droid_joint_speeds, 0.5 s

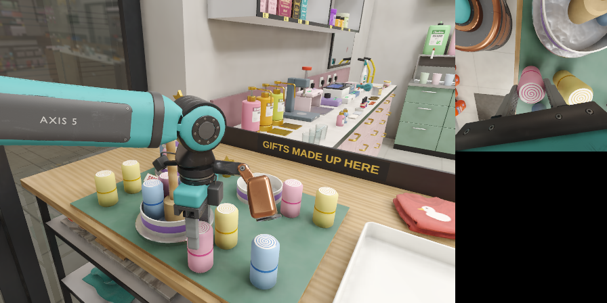R joints 6 -5 106 0 79 44, 599 -60 96, 0 0 -100, 77 64 0, 50. Camera 384 -461 446, 53 76 -36, 82 -57 1

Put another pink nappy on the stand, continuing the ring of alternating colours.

[-0.12, 0.04, -0.36, 0.00, 0.32, 0.34, 0.58]
